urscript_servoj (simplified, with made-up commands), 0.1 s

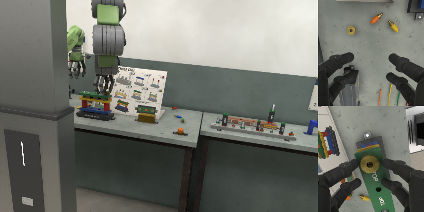R joints -26 -41 85 63 129 136 -11, 384 -52 154, 0 0 -100, -97 24 0, 36, tips 19 -26 147, 18 26 147, -18 25 146, -18 -25 146. L joints 0 7 45 65 111 159 109, 546 202 186, 0 0 -100, -100 1 0, 56, tips 18 36 146, 18 -36 146, -18 -36 146, -18 35 146. Torso joints 790. Base. Camera -844 -605 499, 94 18 -30, 22 -97 7
right: servoj([-0.4536, -0.7139, 1.4752, 1.1042, 2.2460, 2.3710, -0.1932])
right: rq_move(183)
right: set_thumb([0.019, -0.026, 0.147])
right: set_index([0.018, 0.026, 0.147])
right: set_middle([-0.018, 0.025, 0.146])
right: set_ring([-0.018, -0.025, 0.146])
left: servoj([0.0085, 0.1228, 0.7802, 1.1344, 1.9315, 2.7696, 1.9104])
left: rq_move(142)
left: set_thumb([0.018, 0.036, 0.146])
left: set_index([0.018, -0.036, 0.146])
left: set_middle([-0.018, -0.036, 0.146])
left: set_ring([-0.018, 0.035, 0.146])
set_torso([0.790])
set_base([0.000, 0.000, 0.0000])

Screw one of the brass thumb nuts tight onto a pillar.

right: servoj([-0.4639, -0.7590, 1.4847, 1.1409, 2.2494, 2.3684, -0.6955])
right: set_thumb([0.019, -0.026, 0.146])
right: set_index([0.018, 0.025, 0.147])
left: rq_move(141)
left: set_ring([-0.018, 0.036, 0.146])
set_base([0.000, 0.000, 0.0002])
